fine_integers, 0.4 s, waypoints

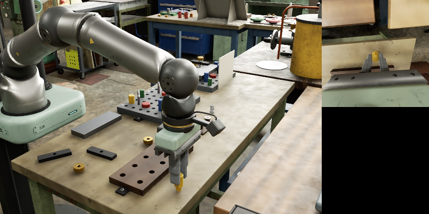R 731 -119 40, 0 0 -100, 0 -100 0, 19. Base. Camera 1055 -666 483, -51 76 -40, 83 55 -2
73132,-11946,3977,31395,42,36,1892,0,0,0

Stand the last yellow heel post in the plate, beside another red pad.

70244,-8735,8221,31398,51,55,49,4,7,1
